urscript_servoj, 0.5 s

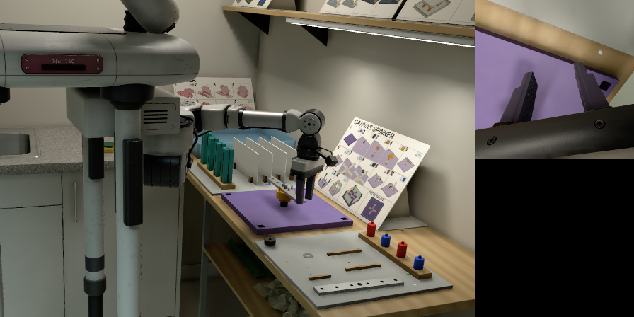R joints -65 95 84 110 83 94 17, 700 76 113, 1 1 -100, -89 -46 -1, 45. Torso joints 690. Base. Camera -192 -1187 644, 45 85 -27, 89 -45 6
servoj([-1.1295, 1.6641, 1.4637, 1.9246, 1.4545, 1.6401, 0.2883])
rq_move(151)
set_torso([0.690])
set_base([0.000, 0.000, 0.0000])

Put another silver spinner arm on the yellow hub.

servoj([-0.9268, 1.6975, 1.4914, 2.0427, 1.4280, 1.5853, -0.3427])
